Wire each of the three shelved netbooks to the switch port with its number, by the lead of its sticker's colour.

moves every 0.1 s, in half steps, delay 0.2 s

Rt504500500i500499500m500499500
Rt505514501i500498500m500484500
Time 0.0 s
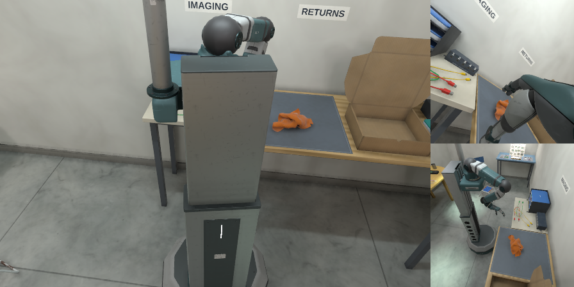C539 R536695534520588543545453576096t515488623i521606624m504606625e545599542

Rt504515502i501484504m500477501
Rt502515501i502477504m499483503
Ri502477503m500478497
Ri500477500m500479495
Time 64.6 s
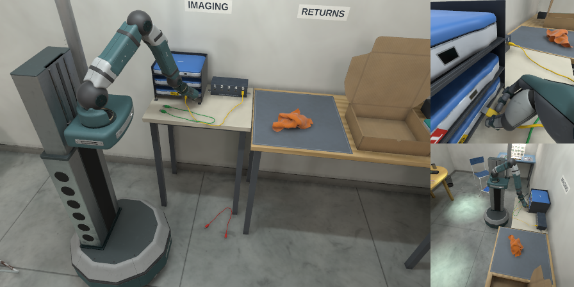C539 R467724624475578558596528503009t520515626i520539613m506540564e426600557

R499500503
hold
hold
hold
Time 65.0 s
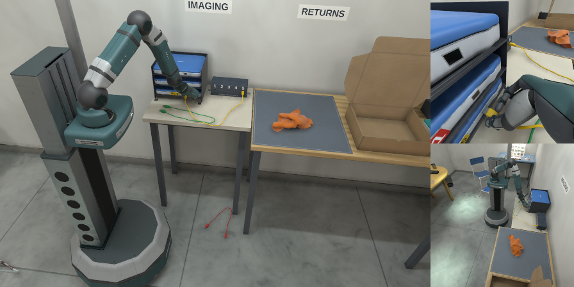C539 R467724625475578558596528504009t520515626i520539613m506540564e426600557

hold
R500498504
R499498507
R500498509500498500500
R500500509
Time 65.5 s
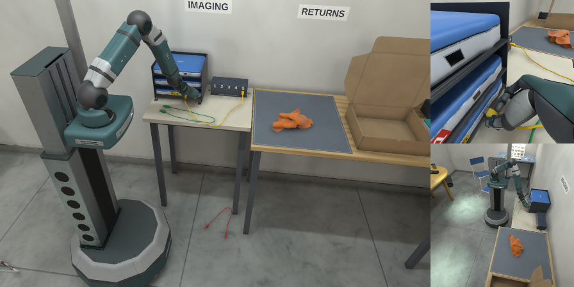C539 R467724625475578558596528504009t520515626i520539613m506540564e426600558

R500500509
R502500510
R502502508
hold
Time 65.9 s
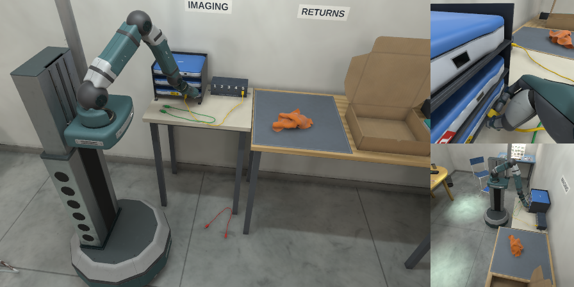C539 R467724627474578557596528505009t518515626i520539613m506540564e426600558

R500500500
R501500497
hold
hold
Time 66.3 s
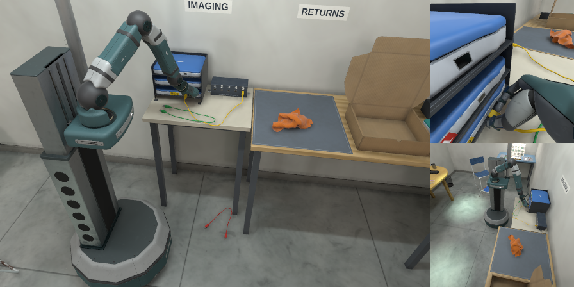C539 R467724627474578557596528505009t518515626i520540614m506540564e426600558

Rt505484499i500504504
Rt507476497i500504505
Rt508474496
Rt500491498
R499500498t496506501i500499499
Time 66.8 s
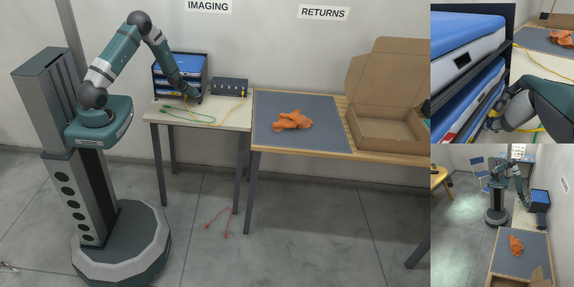C539 R467724627474578557596528505028t524499625i520543618m506540564e426600558

Rt495512502i500498498
Rt497510501i500498498
Rt498506500
hold
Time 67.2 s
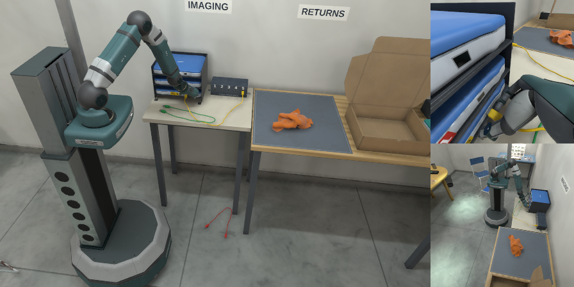C539 R467724627474578557596528505025t521501625i520542617m506540564e426600558

hold
Rt500501500
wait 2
R502498495
R503496488500502500500
R499498474500504500500
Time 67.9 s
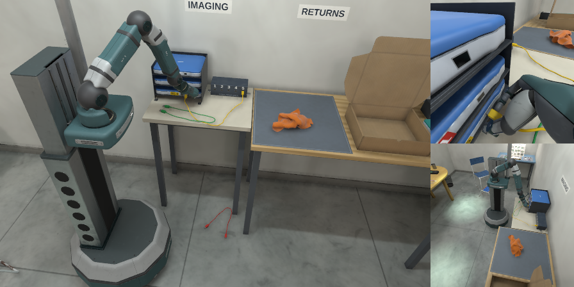C539 R467724627474578557596528505020t520506625i520542616m506540564e426600558

R496502464500504500500
R496504469
R497502479500502500500
R495500489
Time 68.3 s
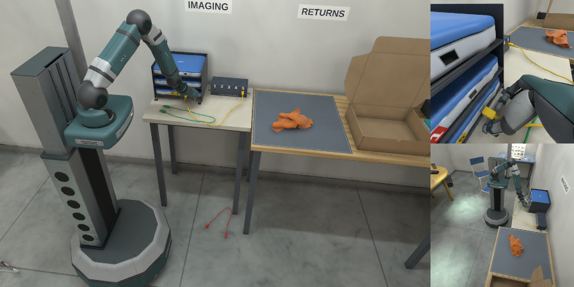C539 R467724621476578558596528502020t520506625i520541616m506540564e426598556

hold
hold
R499500498
hold
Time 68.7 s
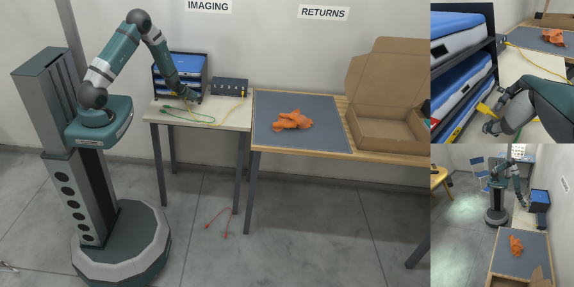C539 R466724619476578558596528502020t520506625i520541616m506540564e426598555

hold
R495500503500498500500
R492502506
R493502510500498500500
R498500510
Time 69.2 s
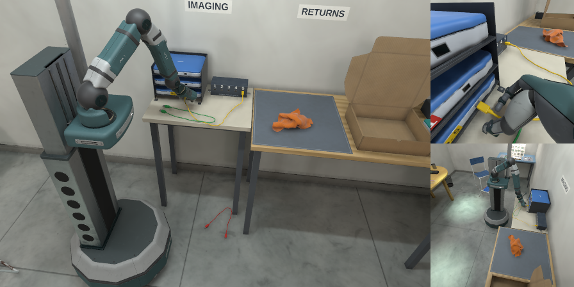C539 R465724620475578558596528503020t520506625i520541616m506540564e426598556

R500498509
R501498511500498500500i500500499
R501500511
R501500511i500499499
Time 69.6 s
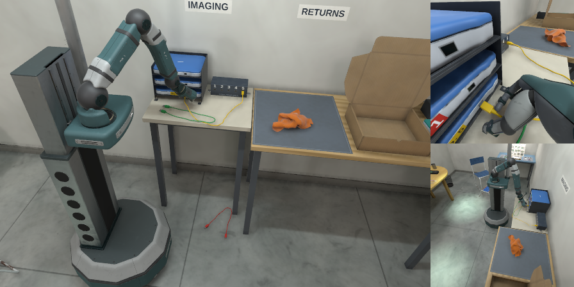C539 R465724622475578558596528504020t520506625i520541616m506540564e425598556

R501500513
R502500514i501502502
R501500515500498500500i501505504
R501500515i502507506
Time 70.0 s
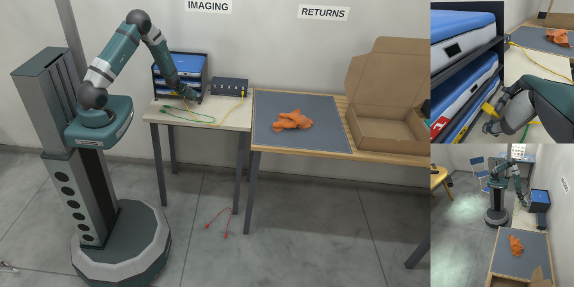C539 R465724623474578557596529504019t520506625i520539613m506540564e425599557

R503500516i502509507
R503500516i500511507
Ri500513508
Ri499515508
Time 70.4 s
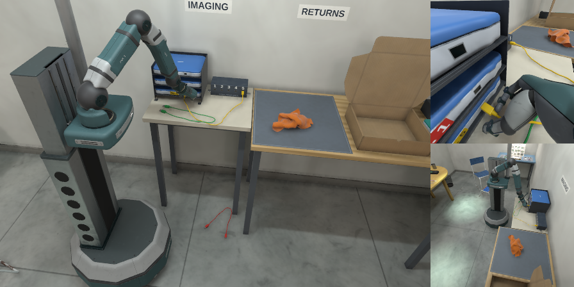C539 R465724624474578557596529504019t520506625i520539615m506540564e425600558

R503500505i498517508
R504502498i499517508
R504504498i502516507
R506502499500502500500i503511505
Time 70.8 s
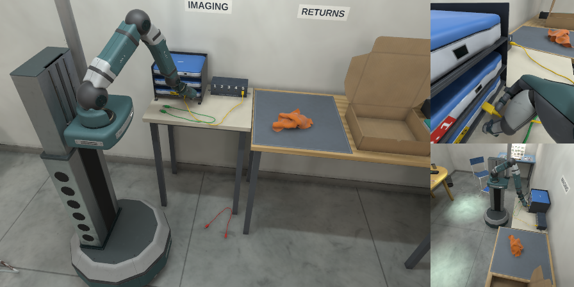C539 R464724624474578557596529505021t520506625i519545618m506540564e425599557

Ri503504501
Ri501498498
R505500506i499493495
Ri498489494
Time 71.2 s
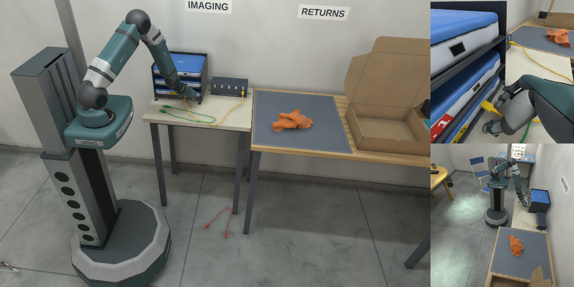C539 R464724623474578557596529504022t520506625i521546618m506540564e425599557

R503498501i498488494
R506496495i499494498
R504488485500502500500i500499501
R498474468499502498500i501506504
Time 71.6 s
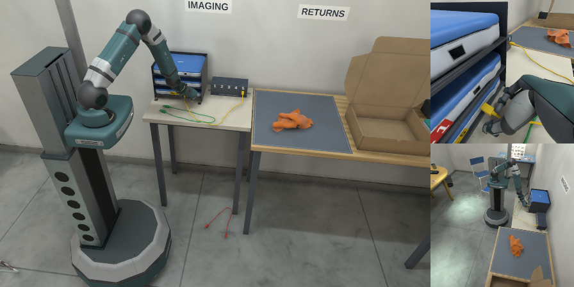C539 R465724623474578557596529504016t520506625i519535612m506540564e425599557

R489466457492494497500
R475470456481476491500i500504502
R465478463470460488500
R461488474467452487500i500501500
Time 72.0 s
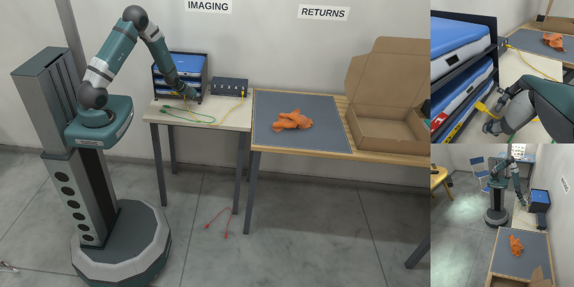C539 R463718615474582551596526508019t520506625i520540616m506540564e423592551

R458496482468448488500
R458500486469446490500
R457500489469446490500
R457502489472446491500
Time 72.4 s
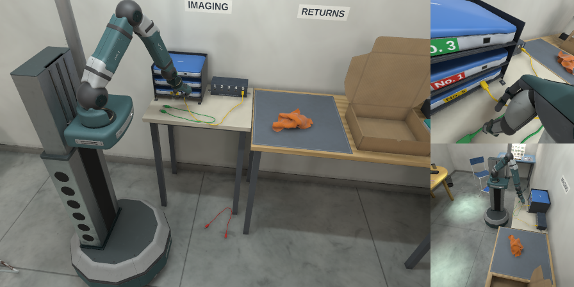C539 R454717609468594515588523541019t520506625i520541616m506540564e419588549

R456504490474444492500
R456504490475444494500
R457506489478446495500
R460510490480452496500
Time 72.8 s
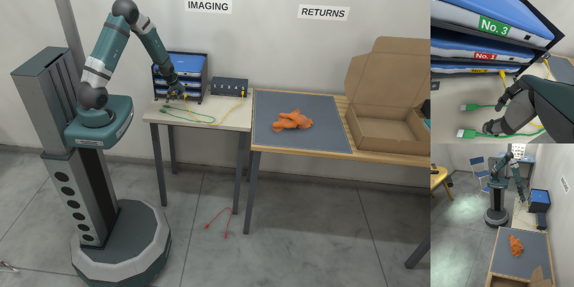C539 R446718606472596489571528565020t520506625i520541616m506540564e415587550

R465516492483460497500
R478526495488474499500
R488532497495486498500
R495528498497494499500
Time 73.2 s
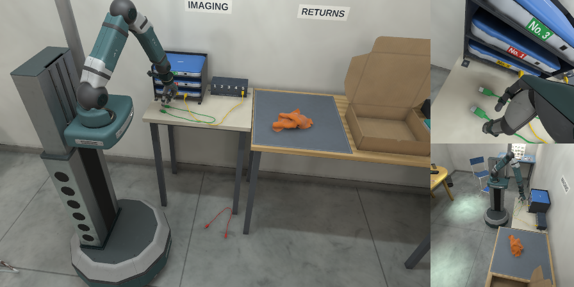C539 R440721603481594471550535579020t520506625i520541616m506540564e414588553

R497518499500498500500
R498512501
R500508500
R500504500
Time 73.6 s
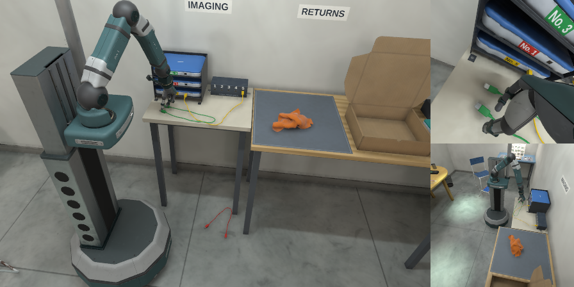C539 R439726603482593470548535580020t520506625i520541616m506540564e415591555

R499502498
hold
hold
hold
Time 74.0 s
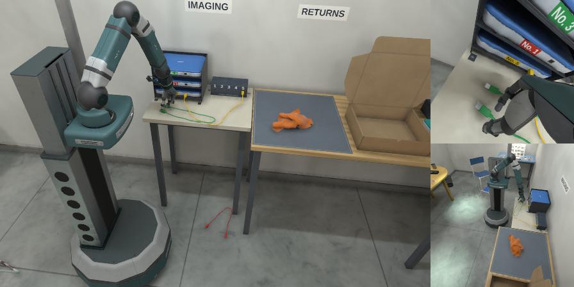C539 R439727603482594470548535580020t520506625i520541616m506540564e415591556

R494510505500498500500
R487520510500496500500
R489526510500496500500
R495526504
R498520501
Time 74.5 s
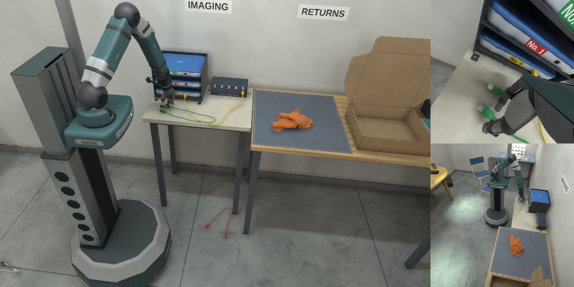C539 R437731604482593469546536581020t520506625i520541616m506540564e415594558

R498514501
R500508500
hold
Ri501503502
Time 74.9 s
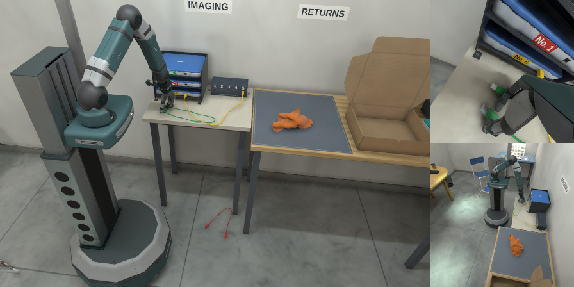C539 R437733605482594469546535581019t520506625i520540615m506540564e416596560

Ri501504502
Ri501505503
Rt501514500i501505502
Ri500503501
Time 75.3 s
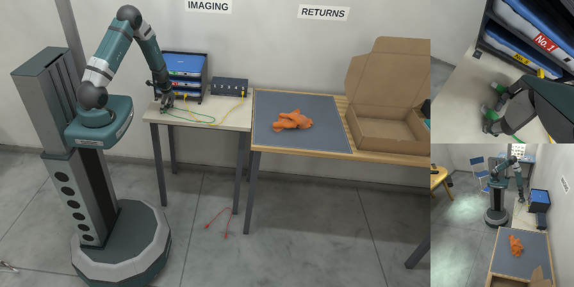C539 R437733605482594470546535581020t520506625i521542617m506540564e416596560

Ri499502500
Rt500506500i499500500
Rt500507499i499497499
Rt501510498i500495498
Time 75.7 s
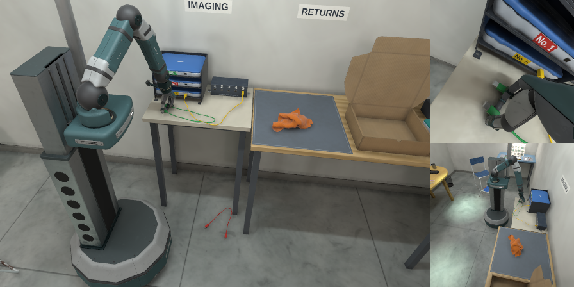C539 R437733605482594469546535581009t521517625i520544616m506540564e416596560

Rt501511498i500494498
Ri500493497
Rt500510499i499492496
Ri498491494
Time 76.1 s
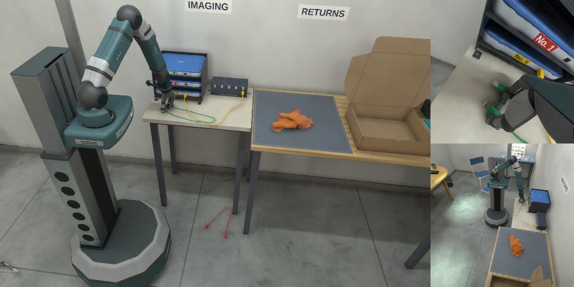C539 R437733605482594469546535581008t521518625i521542617m506540564e416596560

Rt499511499i498490492
hold
hold
hold
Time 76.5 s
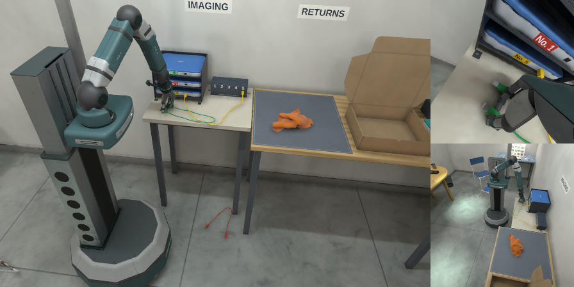C539 R437733605482594469546535581009t519517625i520541616m506540564e416596560

hold
R503498501501510502500
R507496501504522505500
R510494502507534506500
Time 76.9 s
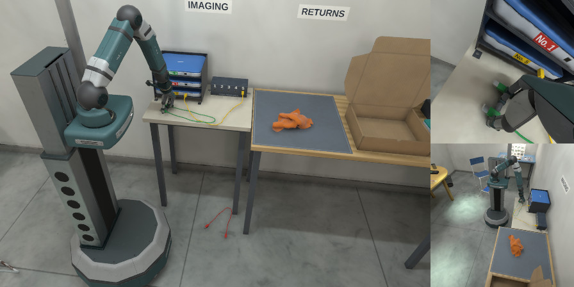C539 R437733605481593470548535580008t519517625i520541616m506540564e416596560

R512494501510540507500
R515496499512548507500
R517498499513552509500
R518500496518556509500
